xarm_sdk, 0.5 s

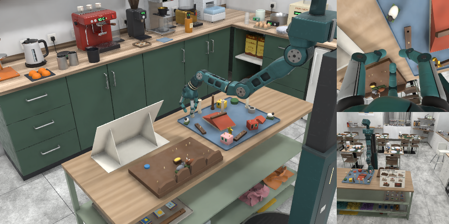R 634 143 144, -3 5 -100, -86 -51 0, 35, tips 0 -26 152, 22 12 152, -22 13 152. Base. Camera -636 1324 1111, 68 -54 -49, -64 -77 -4
arm.set_servo_cartesian([633.7, 142.8, 143.6, -180.0, 3.0, -59.7])
arm.set_gripper_position(199)
arm.move_thumb(0.0, -26.4, 152.0)
arm.move_index(21.6, 12.5, 152.0)
arm.move_middle(-22.0, 12.7, 151.7)
base.move(0.0, 0.0, 0.0)

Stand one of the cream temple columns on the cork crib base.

arm.set_servo_cartesian([655.8, 18.1, 145.5, -180.2, 1.7, -70.5])
arm.set_gripper_position(207)
arm.move_thumb(0.0, -26.2, 152.5)
arm.move_index(22.9, 12.8, 152.7)
arm.move_middle(-23.0, 12.8, 152.5)
